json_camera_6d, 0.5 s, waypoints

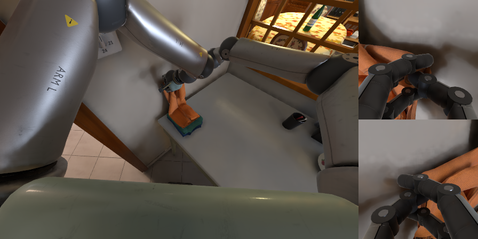R 22 -259 693, -50 -4 86, 46 84 30, 0, tips 0 6 142, 23 -15 139, 0 19 153, -23 -14 139. L -72 -192 649, -46 -8 89, -48 -82 -32, 0, tips 0 -4 139, 23 8 140, 0 -16 149, -23 8 140. Base. Head 3 56. Camera 723, 0 -56 -83
{"right": {"position": [0.022, -0.259, 0.693], "rotation": [0.735, -0.544, 0.404, 0.455, 0.838, 0.301], "gripper": 0.000, "thumb": [0.000, 0.006, 0.142], "index": [0.023, -0.015, 0.139], "middle": [0.000, 0.019, 0.153], "ring": [-0.023, -0.014, 0.139]}, "left": {"position": [-0.072, -0.192, 0.649], "rotation": [-0.749, 0.569, -0.338, -0.478, -0.818, -0.319], "gripper": 0.000, "thumb": [0.000, -0.004, 0.139], "index": [0.023, 0.008, 0.140], "middle": [0.000, -0.016, 0.149], "ring": [-0.023, 0.008, 0.140]}, "base": [0.000, 0.000, 0.000], "head": [0.054, 0.977]}

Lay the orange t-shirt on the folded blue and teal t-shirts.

{"right": {"position": [0.019, -0.250, 0.705], "rotation": [0.735, -0.539, 0.412, 0.450, 0.842, 0.298], "gripper": 0.000, "thumb": [0.000, 0.024, 0.127], "index": [0.023, -0.014, 0.139], "middle": [0.000, -0.017, 0.137], "ring": [-0.023, -0.014, 0.139]}, "left": {"position": [-0.074, -0.184, 0.661], "rotation": [-0.749, 0.570, -0.337, -0.478, -0.818, -0.320], "gripper": 0.000, "thumb": [0.000, -0.020, 0.128], "index": [0.023, 0.008, 0.140], "middle": [0.000, 0.011, 0.138], "ring": [-0.023, 0.008, 0.140]}, "base": [0.000, 0.000, 0.000], "head": [0.053, 0.977]}
